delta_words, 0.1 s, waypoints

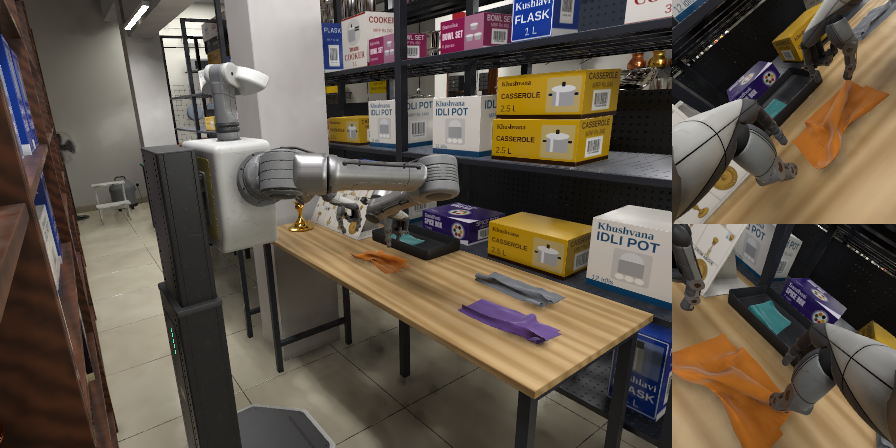R 181 505 1476, -9 99 8, 63 -1 78, 31, tips 13 18 134, 16 83 135, 7 47 80, -11 43 72. L 29 489 1597, 5 100 -2, -97 5 -25, 19, tips 14 -26 134, 17 -76 136, 7 -47 80, -11 -43 72. Base. Camera 597, -2 28 96, 100 6 0

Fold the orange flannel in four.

R right 4 down 7 near 20 cw 8 close 1t500500500i500500500m500500500r500500500 L left 1 down 3 near 8 tipnear 3 ccw 9 close 1t500500500i500500500m500500500r500500499 B499499500
